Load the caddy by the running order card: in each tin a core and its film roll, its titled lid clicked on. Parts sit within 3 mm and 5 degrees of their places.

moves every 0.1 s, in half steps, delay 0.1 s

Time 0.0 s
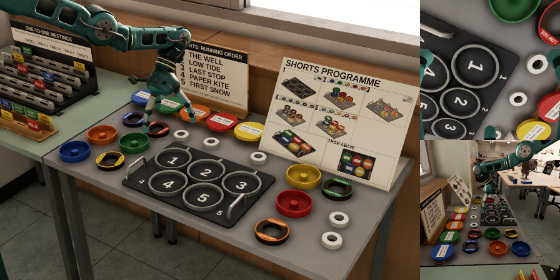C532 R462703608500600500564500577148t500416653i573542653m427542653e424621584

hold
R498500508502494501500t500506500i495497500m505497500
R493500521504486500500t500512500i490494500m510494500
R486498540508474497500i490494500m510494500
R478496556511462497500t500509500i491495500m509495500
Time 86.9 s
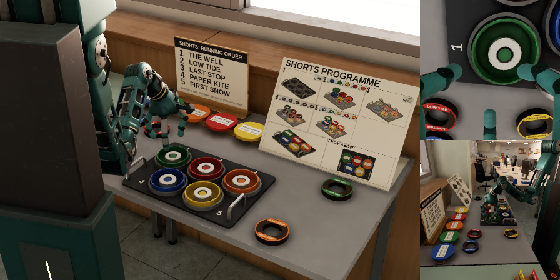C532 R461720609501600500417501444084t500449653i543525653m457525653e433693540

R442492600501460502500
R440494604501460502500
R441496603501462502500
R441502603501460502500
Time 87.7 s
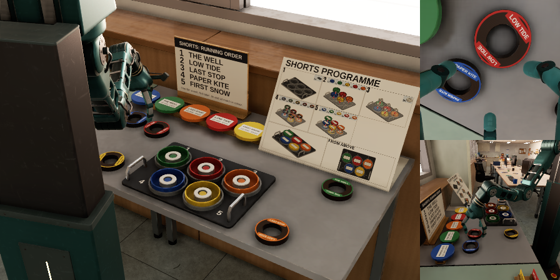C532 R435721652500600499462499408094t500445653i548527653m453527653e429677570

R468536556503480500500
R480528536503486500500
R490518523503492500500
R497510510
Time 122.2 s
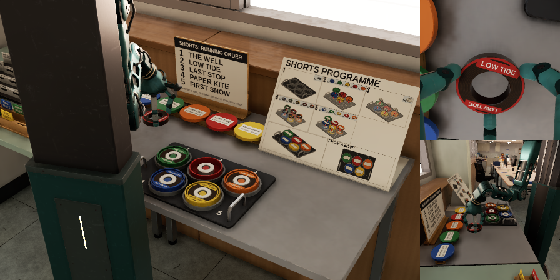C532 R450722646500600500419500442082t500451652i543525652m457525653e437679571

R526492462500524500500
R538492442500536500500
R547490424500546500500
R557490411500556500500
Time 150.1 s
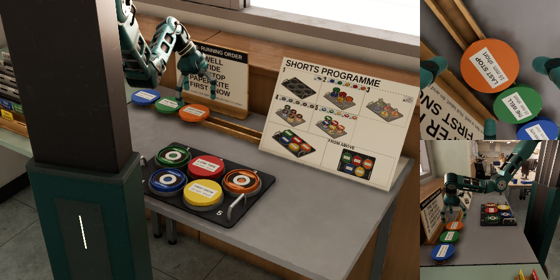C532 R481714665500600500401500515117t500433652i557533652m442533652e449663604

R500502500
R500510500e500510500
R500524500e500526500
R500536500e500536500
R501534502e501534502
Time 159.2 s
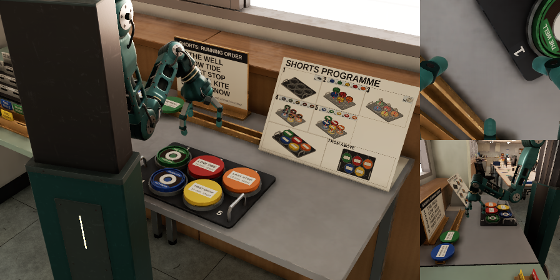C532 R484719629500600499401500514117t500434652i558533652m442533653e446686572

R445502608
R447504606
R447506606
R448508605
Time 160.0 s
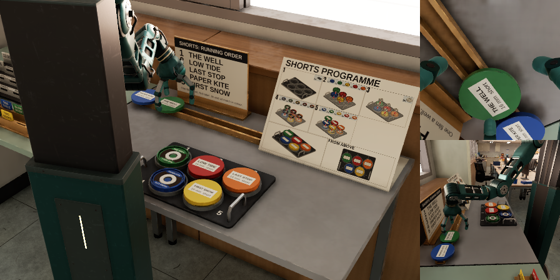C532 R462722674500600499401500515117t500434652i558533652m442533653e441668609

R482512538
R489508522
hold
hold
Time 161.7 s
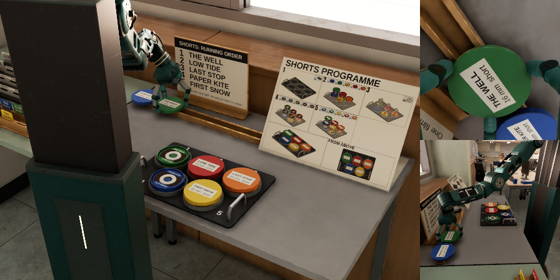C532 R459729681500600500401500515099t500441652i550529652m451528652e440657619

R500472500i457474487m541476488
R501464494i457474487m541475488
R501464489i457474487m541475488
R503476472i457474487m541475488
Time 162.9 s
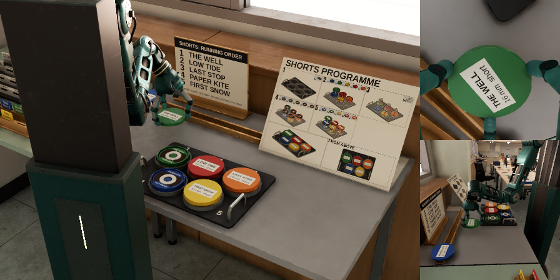C532 R462721641500600501401500514099t500442652i550529652m451528652e440683584

R511500373i458472487m540474488
R511500379500498500500i458472487m540474488
R511502386i459472487m540474488
R508502401i459472487m540474488
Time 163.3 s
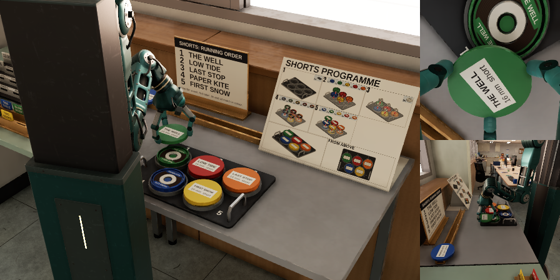C532 R465721614500600501401500513099t500442652i550529652m451528652e439689559

R506500421i459471487m540474488
R504500448i459471487m540474488
R503500469i459471487m540474488
R502500486i459471487m540474488
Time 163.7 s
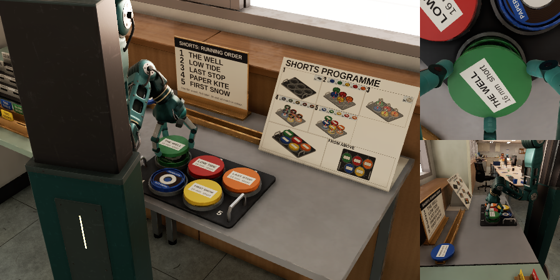C532 R466721599500600501401500513099t500442652i550529652m451528652e436688542

Ri459471487m540473488
Ri459471487m540473488
Ri459470487m540473488
R500502500i459470487m539473488
R500514500497498500500i459470487m539473488
R500526500i460470487m539473488
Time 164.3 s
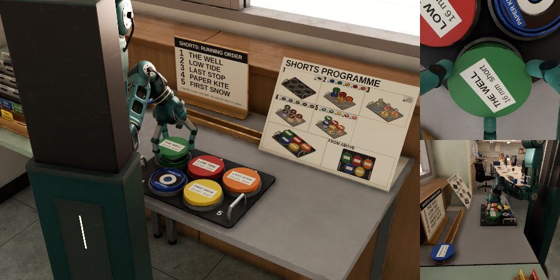C532 R466722598500600501401500513099t500442652i550529652m451528652e435688540

R501530502i460470487m539473488
R500528500i460470487m539473488
R500524500i460470487m539473488
R500520500i460470487m539473488
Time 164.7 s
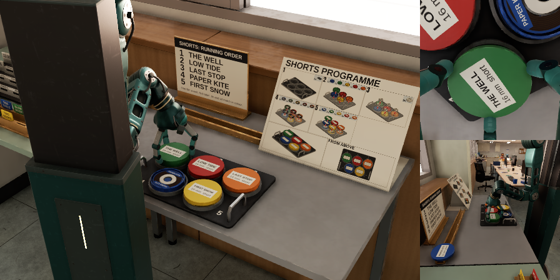C532 R466728598500600499401500513099t500442652i550529652m451528652e435688539

R500520500i460470487m538473488
R500526500i460470487m538473488
R500526500t500532495i456475487m542476487
R500522500t500524498i466480493m533481493
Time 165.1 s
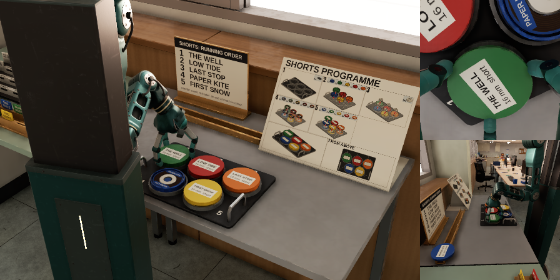C532 R466729598501600500401501513099t500442652i550529652m451528652e435687538

R500512500t500508500i488493500m511493500
R500502500t500499500i500500501m500500501
R500502500t500499500i501501500m499501500
R500502500t500499500i501501500m499501500
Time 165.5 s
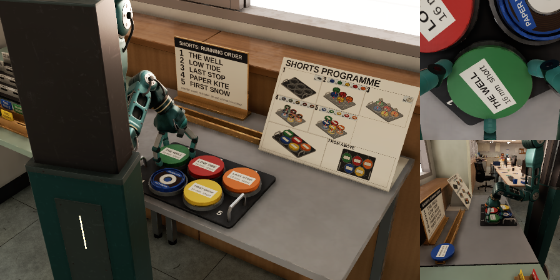C532 R466729598500600500401500513101t500440652i551530652m450529652e435688538

Rt500498500i501501500m499501500
Rt500495500i504502500m495503500
Rt500494500i505503500m493504500
Rt500496500i503502500m495503500
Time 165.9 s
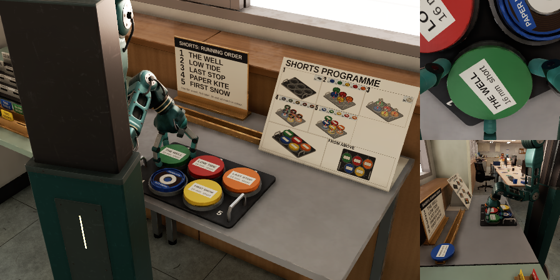C532 R466729598500600499401500513107t500437652i554531652m448530652e435688538

Rt500499500m498501500
R500494500
R500482500t500501500
R500470500
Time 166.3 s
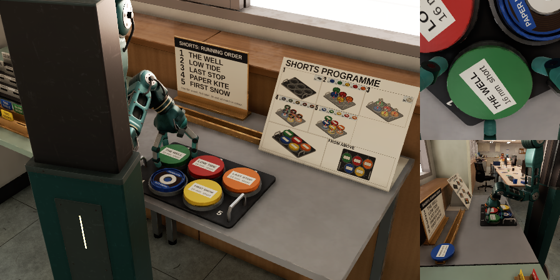C532 R466729598500600499401500513115t500434652i557533652m443533652e435688538

R498464504500498500500
R496468514500496500500t500499500i501501500m499501500
R491480530500492500500
R484490551500486500500
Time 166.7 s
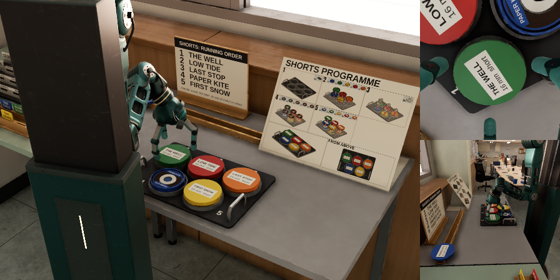C532 R466722599500600500401500511115t500434652i557533652m443533652e436688541

R478494571498480501500
R473494591498476501500
R468494605501472502500
R465492613501470502500
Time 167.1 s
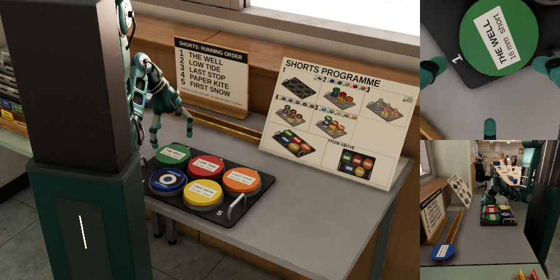C532 R461720614500600499400500497117t500434652i558533652m442533652e438689554

R463494614500470500500
R464496616503468500500
R464498616503468500500
R466498614501470502500
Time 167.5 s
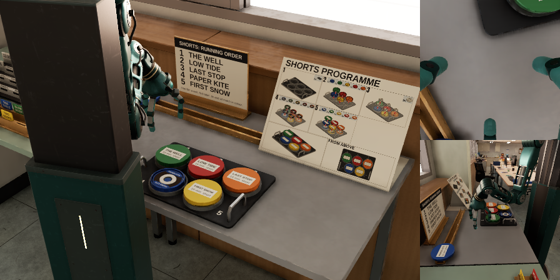C532 R454719639500600499403500474117t500434652i558533652m442533652e437686574

R464502616501468502500
R466504614503468500500
R466506614503470500500
R465508613503470500500
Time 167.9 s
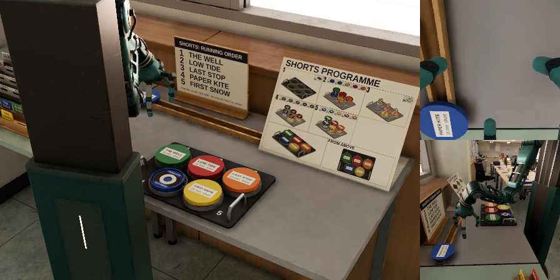C532 R446719664500600499412500452117t500434652i558533652m442533652e435679593

R466512609503470500500
R470516598503474500500
R475518581503478500500
R483518562503482500500
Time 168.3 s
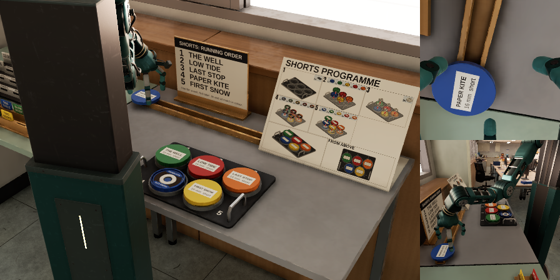C532 R439722687501600498424499435117t500434652i558533652m442533652e432666611

R488514540503490500500
R495510522502494503500
R499506508
hold
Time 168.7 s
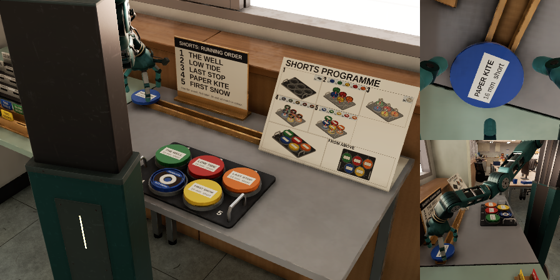C532 R435725697500600499431499428117t500434652i558533652m442533652e430655620

R500502500502500499500
R500500500
hold
hold
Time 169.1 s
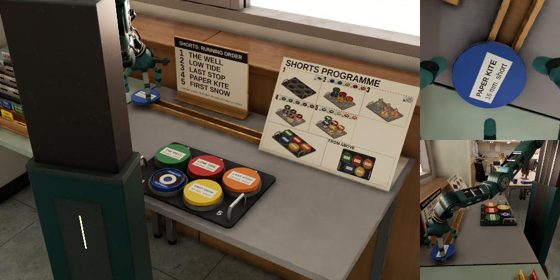C532 R435725697500600500431500427117t500434652i558533652m442533652e430655620

R503514500500502500500
R506524501t500504500i497498500m503498500
R503522500t500509500i492495500m508496500
R500516500t500512500i489494500m511494500
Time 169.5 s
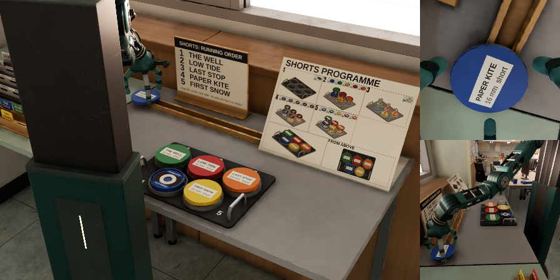C532 R436728697500600500431500428116t500434652i557533652m443533652e430654621

R500508500i495497500m509495500
Rt500496500m502499500
Rt500508500i482490499m518490499
Rt500523499i465480494m534480494
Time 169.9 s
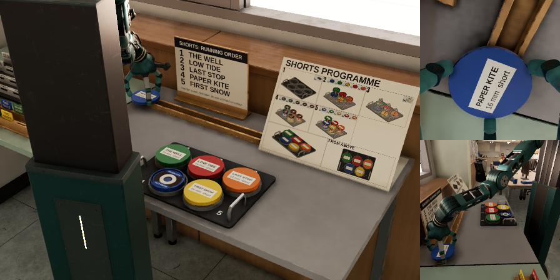C532 R436729697500600500431500428104t500440652i552530652m448530652e430653622

Rt500535495i455474487m545474487
Ri457475487
R500500500
R500488500i459476487m543474487
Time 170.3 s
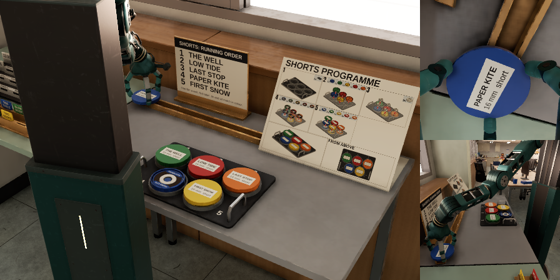C532 R436729697500600500431500428099t500441653i548528652m450529652e430653622

R500472500i459476487m543474487
R502462499i459475487m543474487
R505462491
R517474476i459475487m543474487
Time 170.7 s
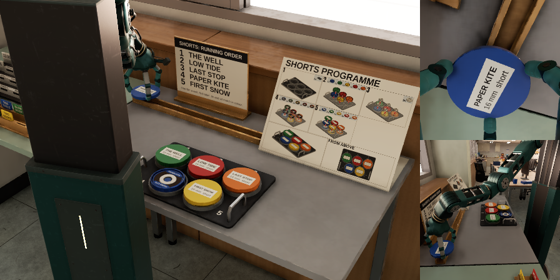C532 R436724697500600500431500428099t500441652i548528652m450529652e431656620

R527486460i459475487m543474487
R540492438i459475487m543473487
R550490419i459475487m543473487
R561490403i459475487m542473487
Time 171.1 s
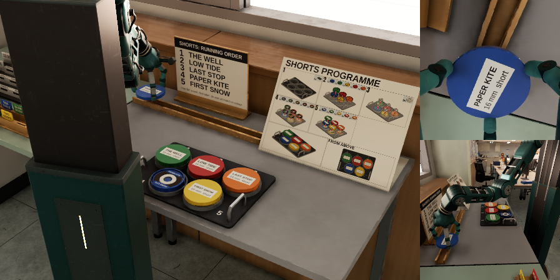C532 R443720686500600500431500428099t500441652i548528652m450529652e434667610

R567492395500498500500i459475487m542473487
R569496391i459475487m542473487
R569498391i459474487m542472487
R570502393i459474487m542472487
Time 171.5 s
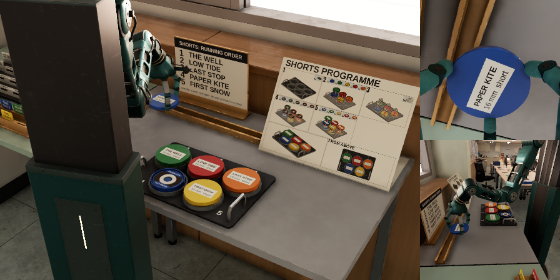C532 R457718664500600501431501427099t500441652i548528652m450529652e440680590

R570506393497498500500i459474487m542472487
R567510395i459474487m542472487
R561510403i460474487m542472487
R552510418i460474487m542472487
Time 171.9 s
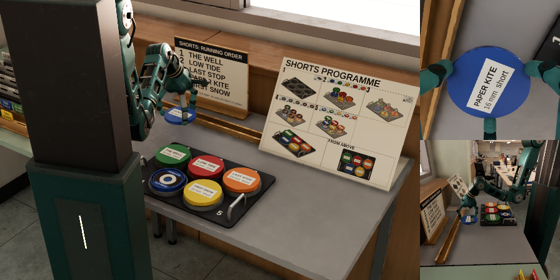C532 R472720641500600500432500427099t500441652i548528652m450529652e443687571

R542510434i460474487m542471487
R529506456i460474487m542471487
R517504473500498500500i460474487m541471487
Ri460473487m541471487
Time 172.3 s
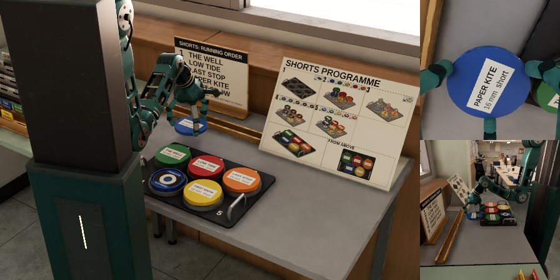C532 R480721628500600500432500426099t500441652i548528652m450529652e442688560

Ri460473487m541471487
R500500500i460473487m541471487
Ri460473487m541470487
Ri460473487m541470487
Rt500534494i460473487m541470487 B493500500
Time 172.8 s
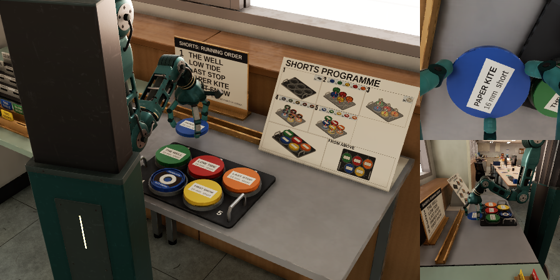C532 R481722627500600500433500426099t500441652i548528652m450529652e441689559

Ri460473487m541470487 B481500500
Ri460473487m541470487 B468500500
Ri460473487m541470487 B457500500
Ri461473487m541470487 B447500500
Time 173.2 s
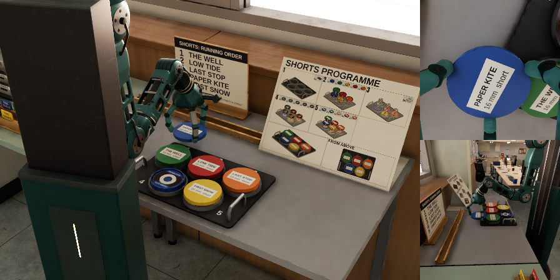C532 R478722618500600500433500426099t500441652i548528652m450529652e439689552

Ri461473487m541470487 B441500500
Ri461473487m541470487 B437500500
Rt500534494i461473487m541470487 B437500500
Ri461473487m541469487 B439500499
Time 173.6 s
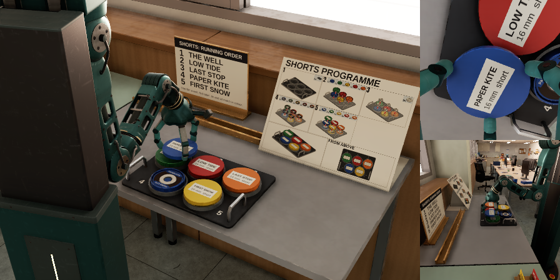C532 R471722593500600500433500426099t500441652i549528652m450529652e433689528

R500498500i461473488m541469487 B446500499
Ri461473488m540469487 B453500499
Ri461473488m540469487 B464500500
Rt500535494i461473488m540469487 B477500500
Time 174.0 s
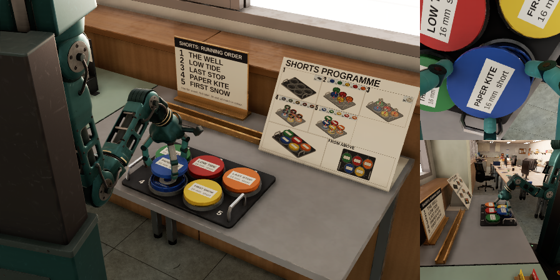C532 R465721570500600501432500426099t500441652i549528652m450529652e426689505

Ri461473488m540469487 B490500500
Ri462473488m540469487
Ri462473488m540469487
Ri462473488m540469487
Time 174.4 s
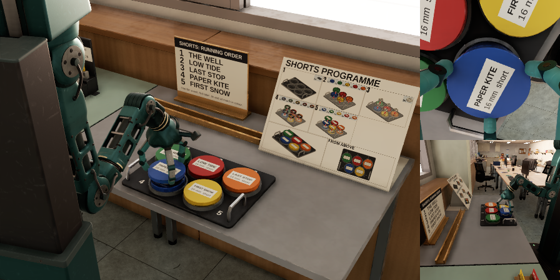C532 R464722567500600500432500426099t500441652i549528652m450529652e424689499

Ri462473488m540469487
Ri462473488m540469487
Ri462473488m540469487
Ri462473488m540469487
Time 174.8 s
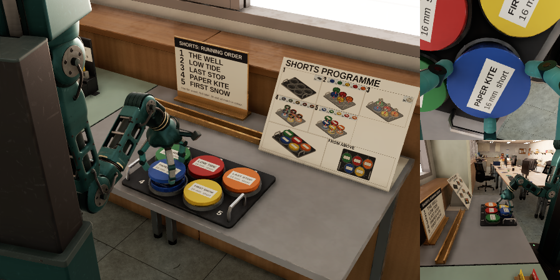C532 R464721567500600500432500426099t500441652i549528652m450529652e425689499

Ri462473488m540468487
Ri462473488m540468487
Ri462473488m540468487
R500512500500498500500i463473488m540468487
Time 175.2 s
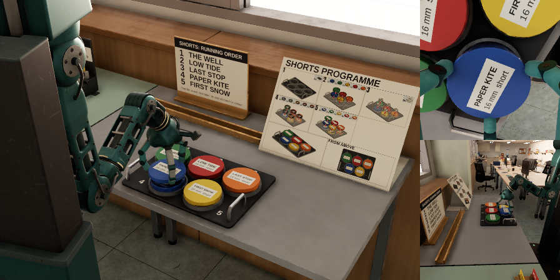C532 R464722567500600500432500426099t500441652i549528652m450529652e425689499

R500524500500496500500i463473488m540468487
R500530500i463473488m540468487
R500526500i463473488m540468487
R499524498i463473488m540468487
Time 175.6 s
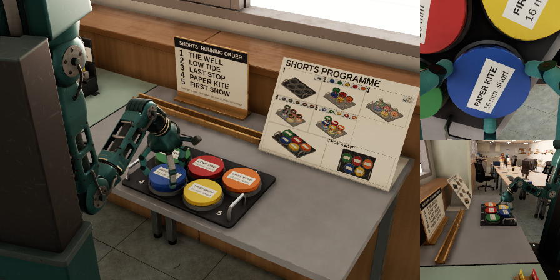C532 R464727567500600500434500425099t500441652i549528652m450529652e424689498

R500520500i463473488m540468487
R500520500i463473489m540468487
R500526500t500536493i463473489m540468487
R500526500t500533495i457475487
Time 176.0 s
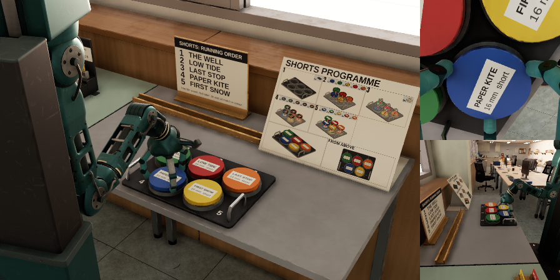C532 R464729567501600501434501425099t500442652i549528652m450529652e423689497

Rt500526497i465480491m536479492
R499512498t500510500i486492500m515492500
R499502498t500499500i500500501m500500501
R500502500t500499500i501501500m499501500
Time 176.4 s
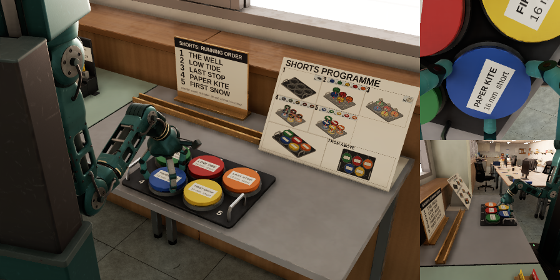C532 R464729567500600501434501425100t500440652i549528652m449529652e424689497

R500502500t500499500i501501500m499501500
Rt500499500i501501500m499501500
Rt500496500i505503500m497502500
Rt500494500i506504500m495503500
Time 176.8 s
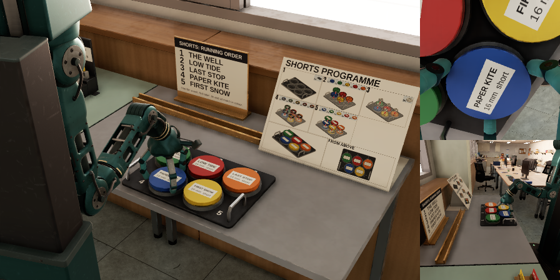C532 R464729567500600500434500425105t500438652i551530652m447531652e424689497

R500500500i505503500m497502500
Rt500499500
R500498500
R500486500
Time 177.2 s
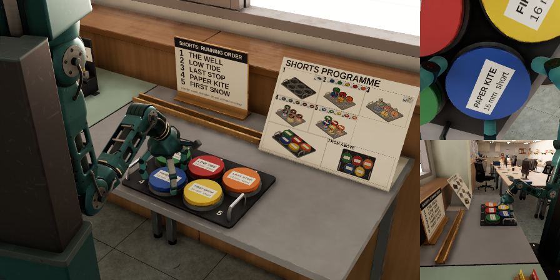C532 R464729567500600500434500425115t500434652i557533653m443533652e423689497

R500472500
R500462500
R500458500t500499500i501501500m499501500
R500458500500504500500t500493500i506504500m494504500
